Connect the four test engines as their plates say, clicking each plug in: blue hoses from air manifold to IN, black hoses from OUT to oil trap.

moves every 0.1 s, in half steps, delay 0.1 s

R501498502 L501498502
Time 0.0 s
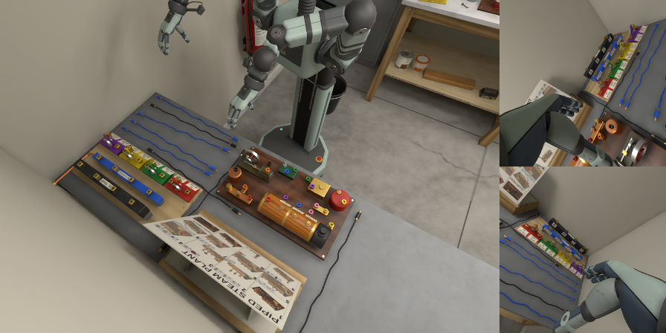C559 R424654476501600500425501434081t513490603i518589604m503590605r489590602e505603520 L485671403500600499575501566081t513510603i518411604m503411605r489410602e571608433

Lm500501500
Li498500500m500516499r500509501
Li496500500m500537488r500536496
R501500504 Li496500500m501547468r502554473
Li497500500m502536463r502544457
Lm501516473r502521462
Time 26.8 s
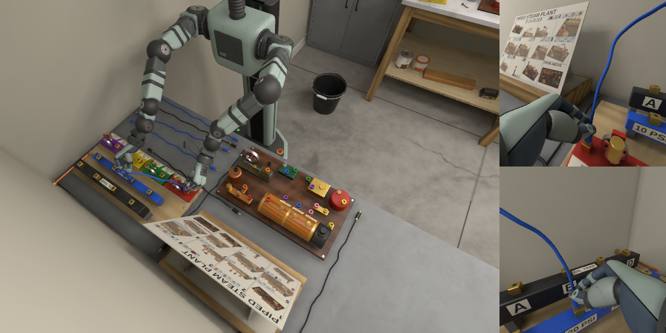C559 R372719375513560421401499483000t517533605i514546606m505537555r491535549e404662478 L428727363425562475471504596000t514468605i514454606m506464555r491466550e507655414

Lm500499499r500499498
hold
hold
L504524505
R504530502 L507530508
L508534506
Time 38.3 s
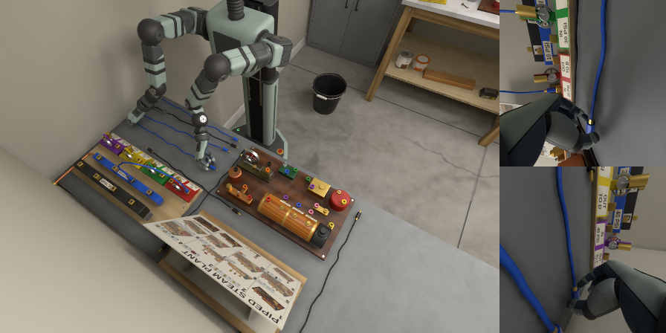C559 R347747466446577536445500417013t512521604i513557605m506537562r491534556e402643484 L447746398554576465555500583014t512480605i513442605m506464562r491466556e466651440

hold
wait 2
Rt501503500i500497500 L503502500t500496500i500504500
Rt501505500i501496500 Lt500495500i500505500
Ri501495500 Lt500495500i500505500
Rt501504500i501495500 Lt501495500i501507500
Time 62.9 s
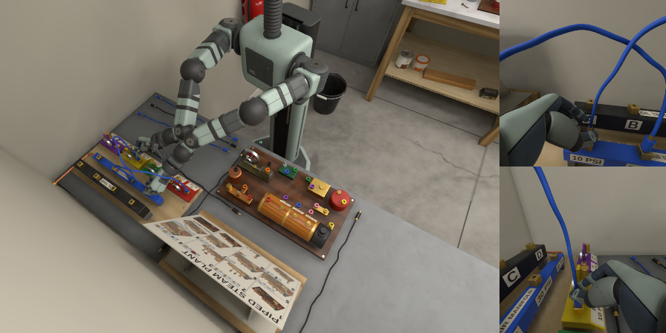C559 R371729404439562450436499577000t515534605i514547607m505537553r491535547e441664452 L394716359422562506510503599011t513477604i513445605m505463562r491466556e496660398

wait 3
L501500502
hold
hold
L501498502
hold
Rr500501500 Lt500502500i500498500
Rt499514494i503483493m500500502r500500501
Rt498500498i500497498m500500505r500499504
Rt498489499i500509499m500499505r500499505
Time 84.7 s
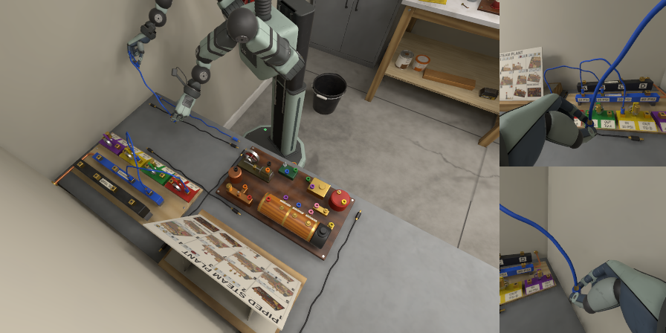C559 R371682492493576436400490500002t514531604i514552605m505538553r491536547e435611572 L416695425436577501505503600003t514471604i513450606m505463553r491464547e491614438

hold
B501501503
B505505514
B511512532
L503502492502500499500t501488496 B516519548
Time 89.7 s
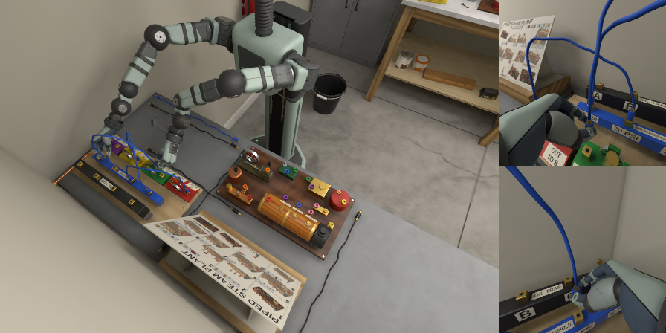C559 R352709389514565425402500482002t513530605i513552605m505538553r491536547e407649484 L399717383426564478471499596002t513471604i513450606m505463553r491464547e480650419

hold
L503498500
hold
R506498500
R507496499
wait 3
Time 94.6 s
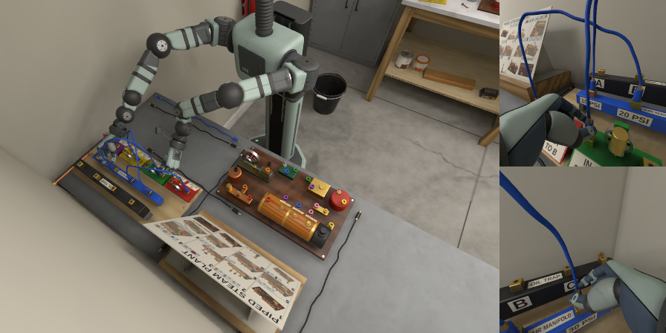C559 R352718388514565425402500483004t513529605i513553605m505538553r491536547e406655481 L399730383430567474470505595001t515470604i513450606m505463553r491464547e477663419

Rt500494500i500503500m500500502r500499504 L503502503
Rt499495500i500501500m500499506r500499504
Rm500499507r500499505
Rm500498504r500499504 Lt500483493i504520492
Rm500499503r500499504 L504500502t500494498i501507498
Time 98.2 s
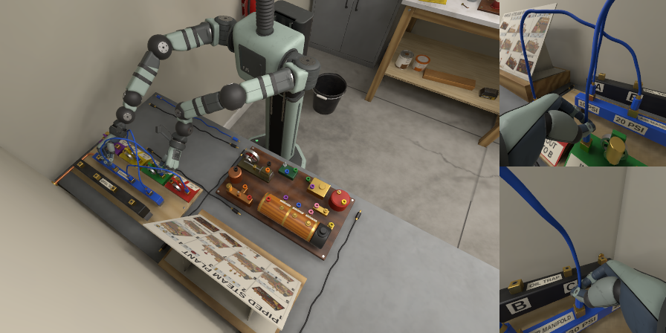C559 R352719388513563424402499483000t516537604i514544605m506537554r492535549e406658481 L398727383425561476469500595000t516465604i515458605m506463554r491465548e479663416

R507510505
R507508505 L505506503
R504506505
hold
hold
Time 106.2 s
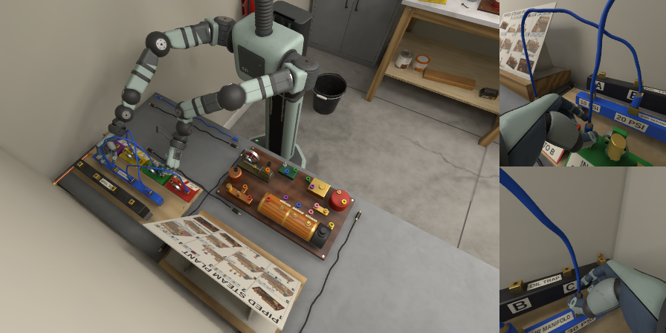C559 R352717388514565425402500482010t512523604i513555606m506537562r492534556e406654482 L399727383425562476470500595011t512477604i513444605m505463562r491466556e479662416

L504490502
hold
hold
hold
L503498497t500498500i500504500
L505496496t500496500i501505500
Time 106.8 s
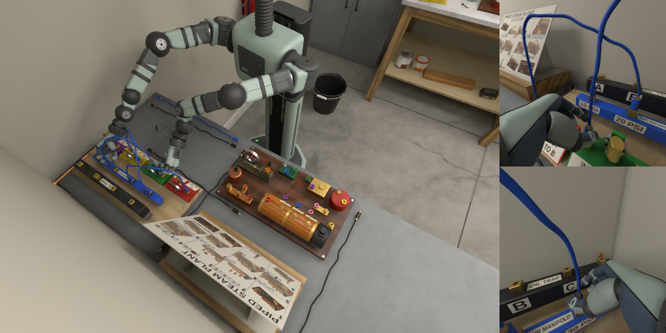C559 R352717388514565425402500482010t512523604i513555606m506537562r492534556e406654482 L399726383425562476470500595010t513477604i513444605m505463562r491466556e479661416

Li501505500
Lt500496500i501505500
L503500500t500496500i500505500
Li500505500
L504502502t500496500i501505500
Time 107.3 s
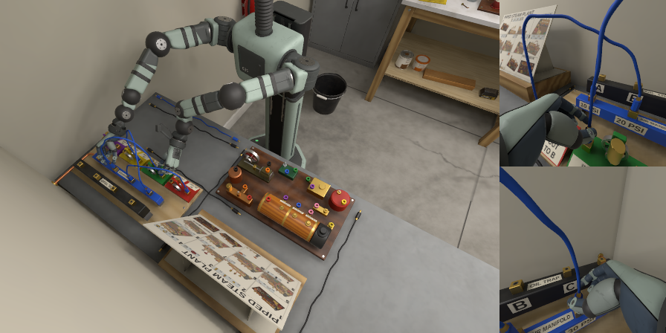C559 R352717388514565425402500482010t512523604i513555606m506537562r492534556e406654482 L399726383425562476470500595002t513472604i514451606m505463562r491466556e479660415

R503498500 L504502502t500496500i501504500
R503500500 L503506503t500497499i501505498
R502500499 L503508503t501489496i502514495m500500498r500500498
R502500499 L501512504t501482493i503520491m500500497
R502502499 L501512504t501480493i503521491r500500497
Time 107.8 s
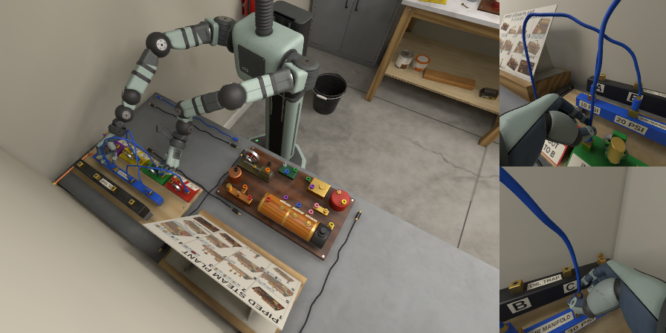C559 R352717388514565425402500482010t512523604i513555606m506537562r492534556e406655482 L399726383425561476469500595000t514470604i514454606m505463562r491466555e479661415

R502502499 L503512503m500500497
Lr500500498
Lt501480492i503521490m500500497r500500498
Lr500500498
L501514502
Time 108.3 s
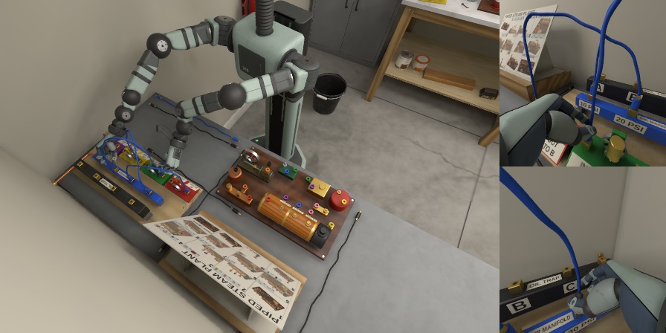C559 R351718388514565425402500482010t512523604i513555606m506537562r492534556e406656481 L399726383424561476469500595000t514469605i515455606m505463557r491466551e479662416

R500502497 L503522500m500500498r500499498
R498504494 L504530502
R498504494 L504532502
R499502496 L504530502m500500498r500499498
L504528505
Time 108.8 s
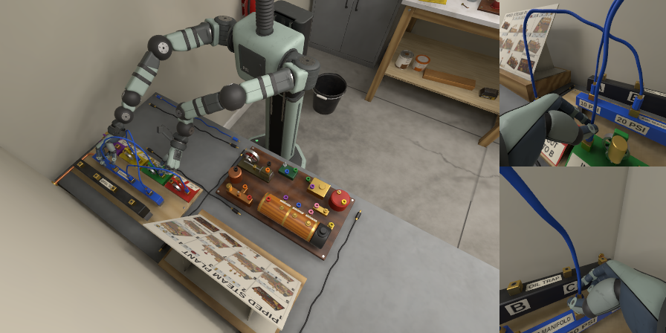C559 R351718387514565425402500482010t512523604i513555606m506537562r492534556e406658480 L399728383424560475469501595000t518470605i514456606m505463555r491465549e479663416

L504528507
L501528510
hold
L498528507
L500526506
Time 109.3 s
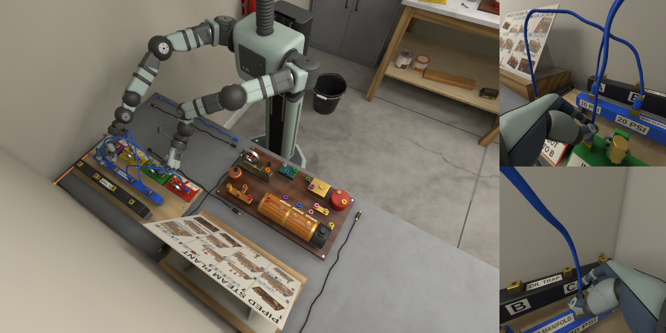C559 R351719387514565425402500482010t512523604i513555606m506537562r492534556e406658480 L399728383424560475469501595000t518470605i515456606m505463553r491464547e479663416

R501498502 L501520504
R503496503 L500514503
R505494506 L503506503
R507494505 L504502502
R505494503 L503502500
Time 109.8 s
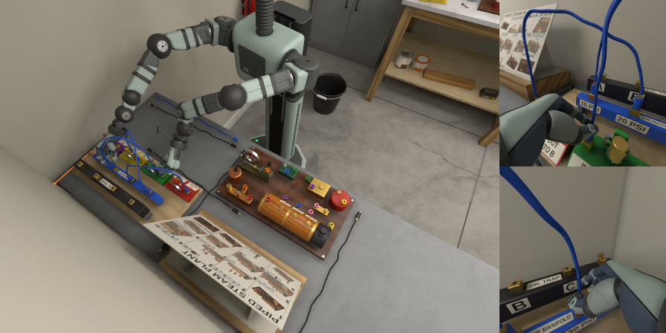C559 R351718388514565425402500483010t512523604i513555606m506537562r492534556e406656481 L399727383425561476469500595000t518470605i514456606m505463553r491464547e479662415

hold
hold
hold
R503498503t500502500i499498500 L503506503
R500500506t500505500i500494500 L503508503
R498500504 L501512504
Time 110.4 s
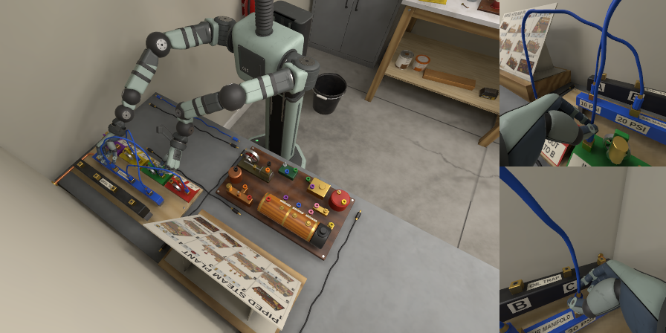C559 R352717388514565425402500483010t512524604i513555606m506537562r492534556e406655482 L399727383425561476470500595000t518470605i514456606m505463553r491464547e479662415

R499502498t500505500i501494500 L501514504
R499504496t500505500i501494500 L501516504
Rt500505500i501494500 L501518504
R502506496t500501500i501494499 L501520504
R502508496t501505498i501494497m499499499r500500499
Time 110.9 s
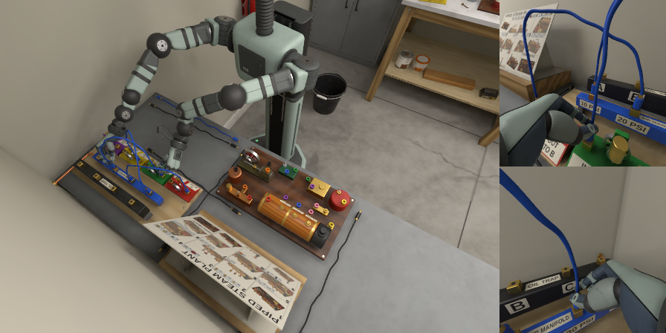C559 R351718388514565425402500482000t513530605i514547606m506537562r492534556e406656481 L399727383424561475469500595000t518470605i514456606m505463553r491464547e479662415

R503514497t501512496i502487495m500500497r500500497 L498520504
R504520499t501518494i503483493 L497522503
R504526502t501519493i503481492m500500497 L497522503
R504532502t501519492i504481491m500500497r500500498
Rr500500498 L496524501
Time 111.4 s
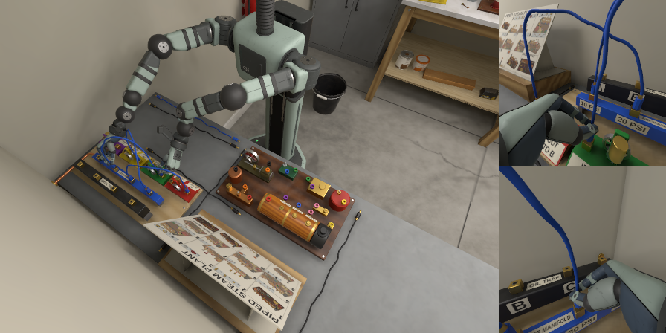C559 R352718388513564424402499483000t514531605i514543605m506537559r492534553e406658481 L399728383424560475469501595000t518470605i514456606m505463553r491464547e479663416

Rm500500497r500500498
hold
R501530502m500500498r500500498
Rm500500498
Rm500500498r500501498 L497524503
R500530500r500501498 L498526504
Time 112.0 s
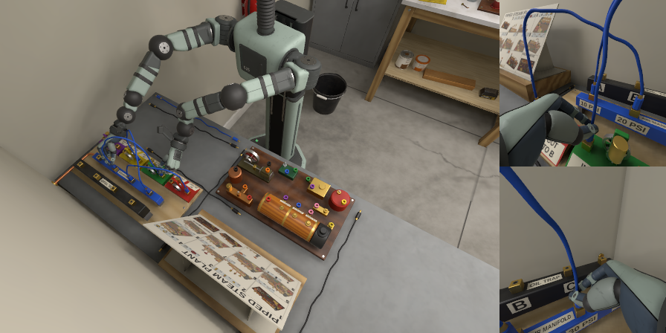C559 R352719388513563424402499483000t515531604i514541604m505537555r492534549e406659480 L399728382424560475469501595000t518470605i514456606m505463553r491464547e479663416

R499530498m500501498 L500528506
R499530498r500501499 L501532504
Rr500501499 L501534504
L501532507
R498530501 L499532508
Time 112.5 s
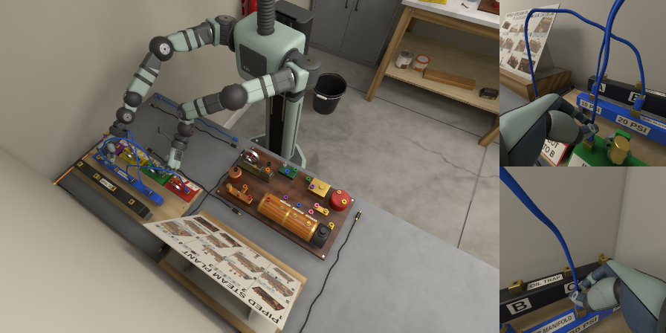C559 R352719387513563424402499483000t515531604i514541604m505538552r492536547e406659480 L400728382424559475469501595000t519470605i515456606m505463553r491464547e479664416

L495526507
L492526507
hold
R501532504 L493524504
R506546510 L492520499
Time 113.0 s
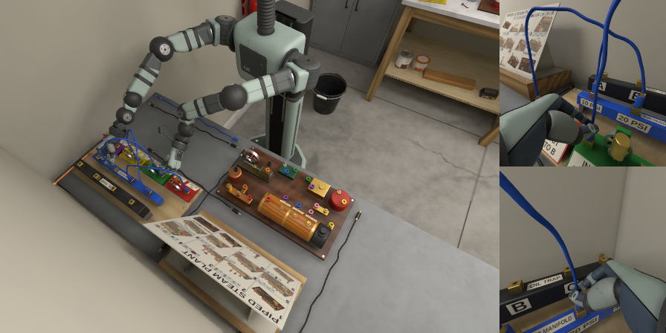C559 R351719387513563424402499483000t516531604i514541604m505538552r492536547e406660480 L400729383424560475469501595000t519470605i514456606m505463553r491464547e478664416

R509558516 L489516496
R507562520 L489510493
R507562520i503485493 L491506492
R508564519
L492506494
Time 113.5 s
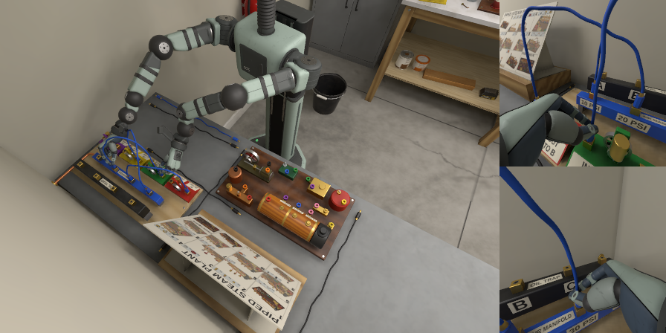C559 R352719388512561422402497483000t516531604i515541604m505538552r492536547e405659481 L399728383425561476470500595000t517470605i514457605m505463553r491464547e479664416

R511562516
hold
R509562513
R508560512 L493506495
R507546508 L495504497
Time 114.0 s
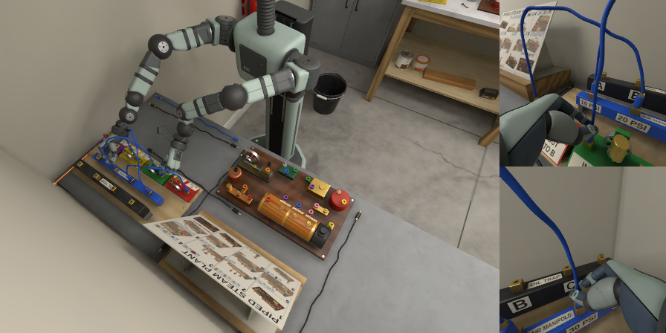C559 R352719388511561422401497483000t516533604i515541605m505538552r492536547e405658482 L399728383425561476470500595000t517471605i514457605m505463553r491464547e479663416

R504532505 L499502498
R503518500 L500500500
R502506499 L503498503
R503504500
hold
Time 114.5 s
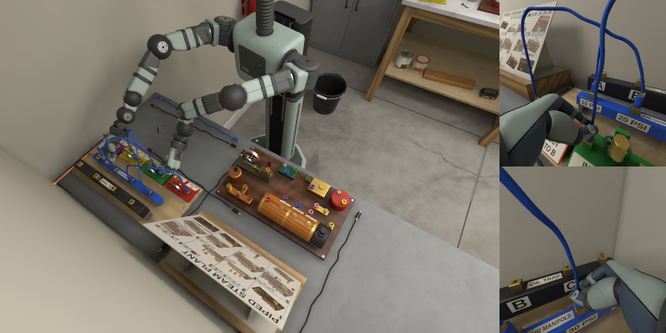C559 R352719388513564424402500483000t515532604i514541604m505538552r492536547e406657481 L400728383425562476470500595000t517470605i514457605m505463553r491464547e479662415

hold
Lt498482493i503516493m500499499r500499499
Lt497488496i502510496
Ri503485493 Lt497489497i502509497
Rt500510496i502492496m500499503r500499502
Rt499498500i499505500m500499505r500498505
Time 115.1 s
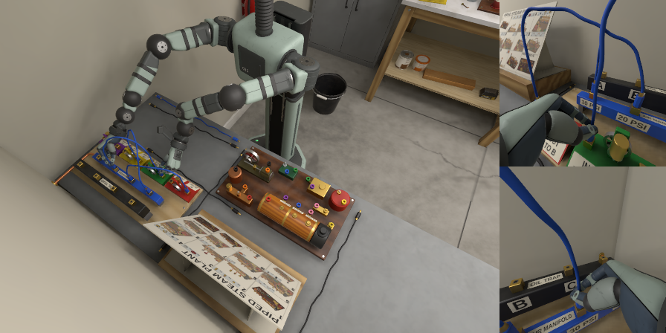C559 R352719387514564425402500482000t514533604i514541605m505538552r492536547e406656481 L400728383425562476470500595000t516470605i515455606m505462552r491463547e479662415

Rt498490501i498513501m500498507r500499506 Lt497488496i501512495
Rt498489501i498515501m500500505r500500505 Lt497489496i501511496
Rt498489501i498514501r500499504
Rt499496500m500500502r500499503
Rt500499500i499501500m500500502 Lt498487496i502513495
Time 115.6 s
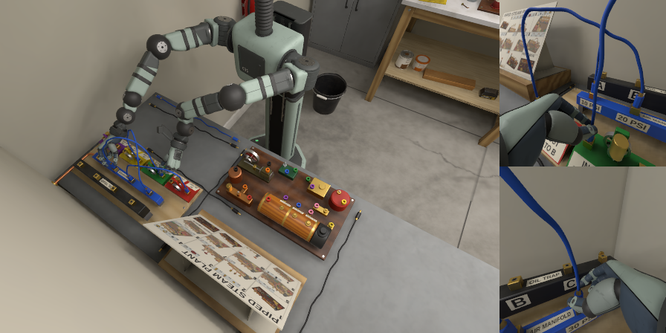C559 R352720388514565425402501482012t513522605i513557605m506537560r492534554e406657481 L400728383425562476470500595000t516470605i514456606m505462552r491463547e479662415

R503496500t500501500i500498500 Lt498485495i502515494
R503494503m500500502 Lt499483494i503517493
R504490505 Lt499485495i502515494
R505486506 Lt498488496i501512495
R508486506 Lt499490497i502510497m500501502r500501502
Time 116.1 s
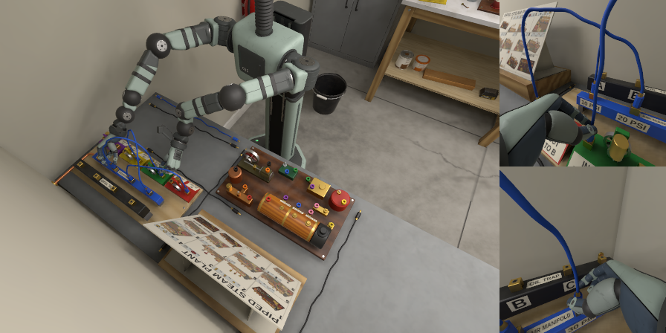C559 R352719388514565425402500483011t512523605i513556606m506536563r492534556e406656481 L400728383425562476470500595000t515470605i514456606m505462552r491463547e479662415

R507490505 Lm500501503
R504496502 Lt498489496i502512496r500501503
Lt499487496i502513495
Lt498490497i501510497m500500501
Rt500502500i500497500 Lm500500502r500501501
R500500503t500505500i500494500 Lt498489496i501511496
R498502504t500505500 Lt498489497i501509497
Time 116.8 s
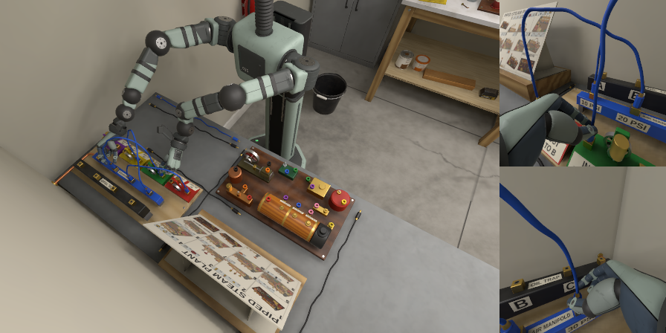C559 R352717389514565425402500482010t512523605i513556606m506536563r492534556e406654482 L400728383425562476470500595000t515470605i514457606m505463556r491465550e479662415

R498502504t500505500i501494500 Lr500500501
Rt500505500i501494500
Rt500505500i501494500 Lt498488496i502511496
R503500500t500505500i501494500 Lt498487496i502512496
R503502500t500502499i500497499 Lt499486495i503513495r500500499
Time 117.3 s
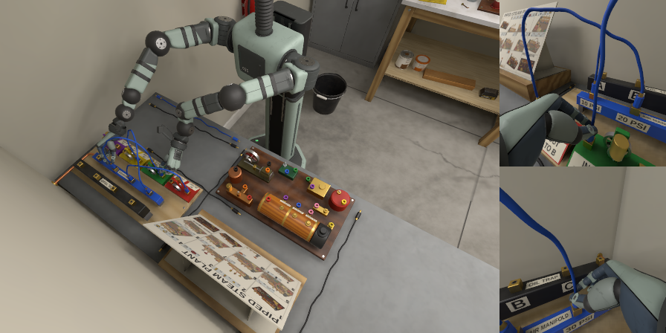C559 R352718389514565425402500482000t513530605i514548606m506536563r492534556e406654483 L400728383425562476470500595000t515470605i514456606m505463557r491465551e479662415

R504504499t501510497i502489496m500500499r500500499 L502500499t498488496i502511496m500500499
R506510500t501518494i503482493m500500497r500500497 L500502497t498489497i500510497
R507516505t502523491i504479490 L497500497
R508522506m500500497 L497502497m500500501r500500501
R507528505m500500497r500500498 L496504495
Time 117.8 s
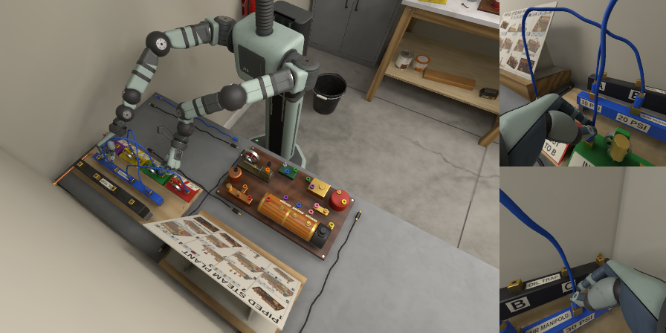C559 R352718389513564424402500483000t513531605i514545606m506536560r492534553e405655482 L400728383425562476470500595000t514470605i514457606m505463556r491465550e479662415

Rr500500498
R505526503m500500497r500500498
Rr500500498
hold
R507530502m500500498r500501498
R508548501 L495508494
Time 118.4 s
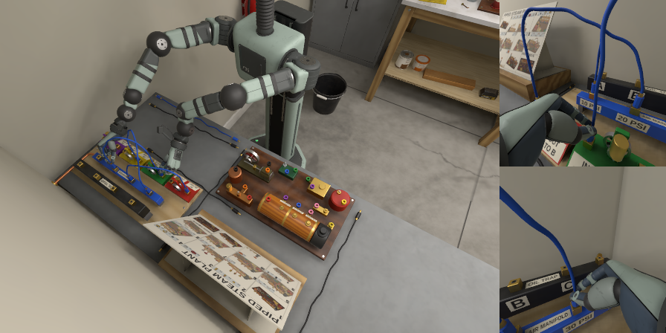C559 R352718390513563424401499483000t513532605i514546606m506536556r492534550e405656483 L400728383425562476470500595000t513470605i514456606m505463557r491465551e479662415

R510564502 L491510492
R510564502m500501498r500501498 L489510491
R510566502 L489512491
R511566504
R512566505
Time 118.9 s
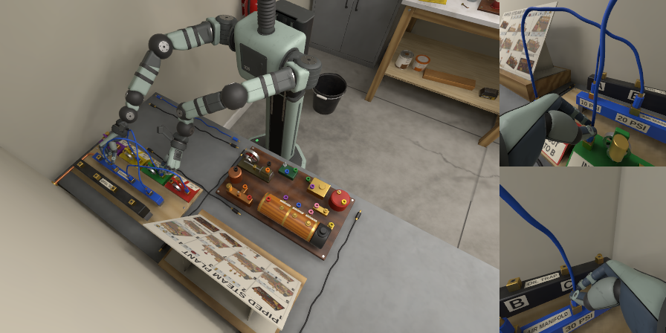C559 R352720390511561422401497484000t514533605i514546606m506537553r492536547e405659482 L399728383425561476470500595000t514470606i514456606m505463557r491465551e479664416

R513566502
R514564501 Lt500487496i502511496
R513564500 Lt500486495i502512495
R511562498 L491510492t500485495i502513495m500500499r500500499
R509548498 L493508492t501484494i503515494
R506532495 L496506495t500489497i502510497
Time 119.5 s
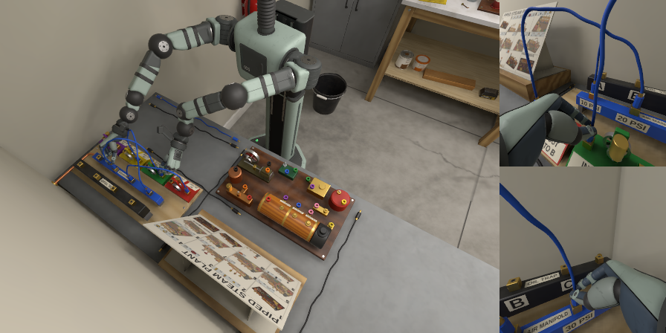C559 R352720390511561422401497484000t515533604i514547607m506538553r492536547e405659482 L399728383425561476470500595000t513470605i514457606m505463557r491465551e479664416

R503516495 L499502498
R502504496 L500500500
R503502497 L500500500
Lm500500501r500500501
L500500500
